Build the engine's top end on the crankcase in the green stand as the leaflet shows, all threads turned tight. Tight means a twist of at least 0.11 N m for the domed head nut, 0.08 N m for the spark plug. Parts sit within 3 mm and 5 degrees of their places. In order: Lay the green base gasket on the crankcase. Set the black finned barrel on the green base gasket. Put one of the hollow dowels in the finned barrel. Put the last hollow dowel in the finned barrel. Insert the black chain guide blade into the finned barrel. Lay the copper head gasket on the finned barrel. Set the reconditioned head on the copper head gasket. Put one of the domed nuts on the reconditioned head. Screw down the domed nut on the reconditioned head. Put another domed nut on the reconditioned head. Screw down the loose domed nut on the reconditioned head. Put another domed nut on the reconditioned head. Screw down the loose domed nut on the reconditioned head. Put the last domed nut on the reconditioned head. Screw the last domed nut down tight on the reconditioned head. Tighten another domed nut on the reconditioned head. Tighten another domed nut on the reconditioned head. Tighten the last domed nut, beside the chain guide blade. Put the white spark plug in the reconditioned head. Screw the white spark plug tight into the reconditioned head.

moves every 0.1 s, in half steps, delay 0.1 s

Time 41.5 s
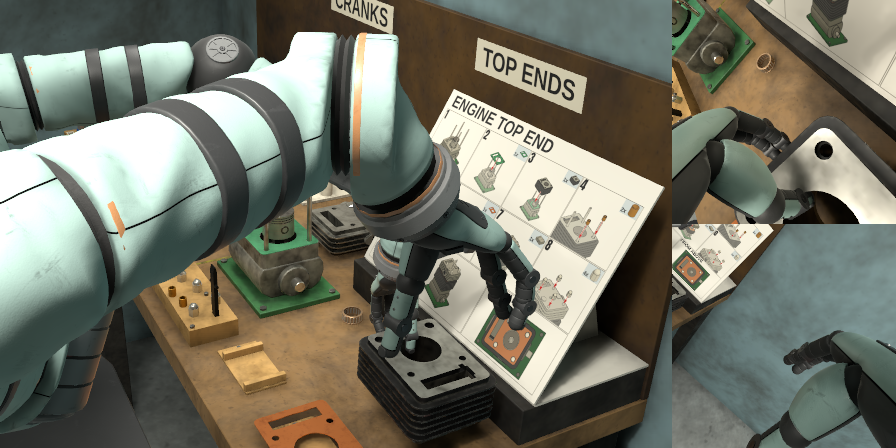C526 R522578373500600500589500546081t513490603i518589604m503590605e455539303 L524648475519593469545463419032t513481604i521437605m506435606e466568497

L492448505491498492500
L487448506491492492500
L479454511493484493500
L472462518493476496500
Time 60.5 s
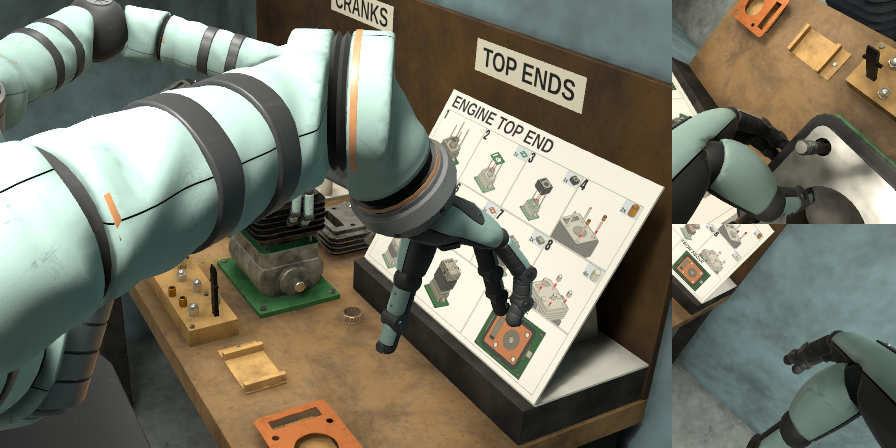C526 R522578374500600500589500546081t513490603i518589604m503590605e455539303 L485632540480589540460455580033t514479604i520434605m505433605e416567545

Le510490495
hold
hold
L499486494504500505500
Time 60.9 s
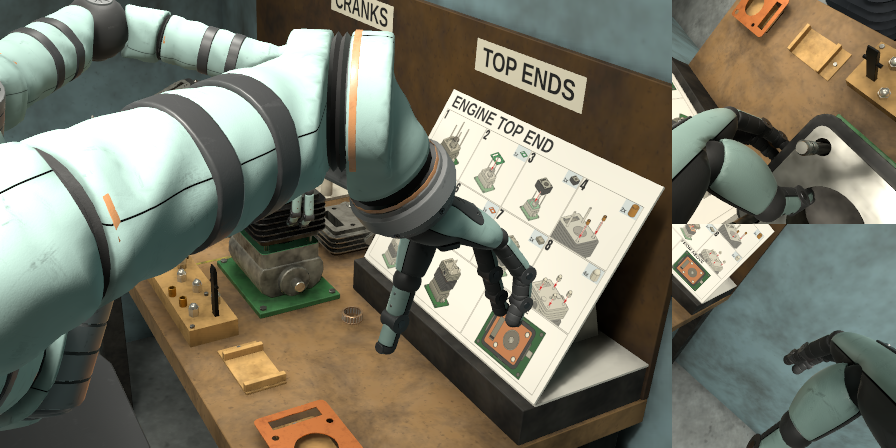C526 R521578374500600500589500546081t513490603i518589604m503590605e455539303 L485633540479589540460455580033t514479604i520434605m505433605e417566544

L498488492502500504500
L499488490501500503500
L500486488500500500500
L501486491506500499500
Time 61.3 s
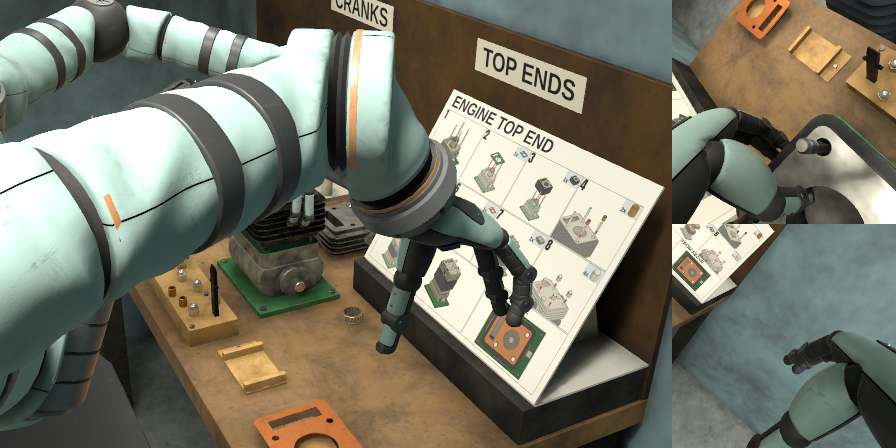C526 R522578374500600500589500546081t513490603i518589604m503590605e455539303 L485633540479590538461456581033t514479604i520434605m504433605e417567544

L502488494
L500490496511500502500
L498490496511500505500
L497492498510500506500
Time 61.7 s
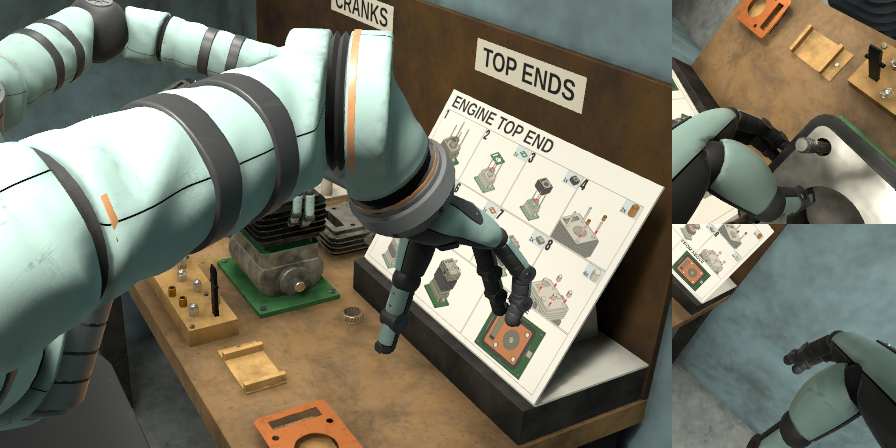C526 R521578374500600500589500546081t513490603i518589604m503590605e455539303 L486633540480590539460456580033t514480604i520434605m505434605e417567545

L495490497507500507500
L493490496503500507500
L493490493500500507500
L494488491500500504500
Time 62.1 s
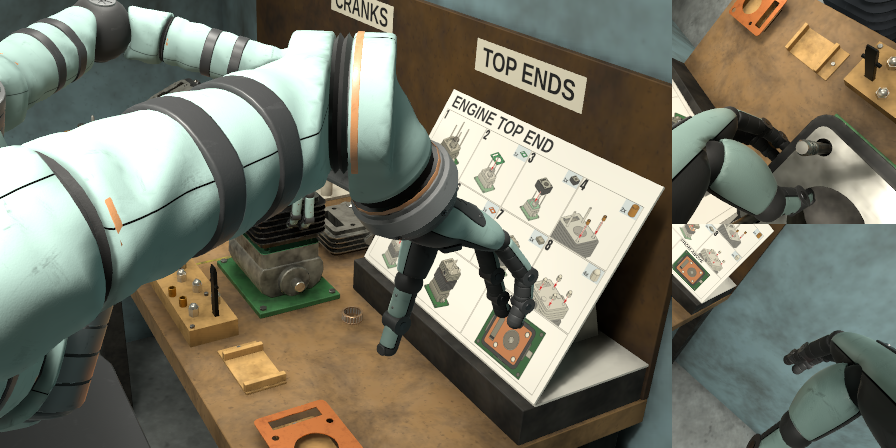C526 R522578373500600500589500546081t513490603i518589604m503590605e455539303 L485634540478589540461454580033t514480604i520434605m504433605e418567544

L498488489501500503500
L499488490503500499500
L500486488504502498500
L499490490507502500500
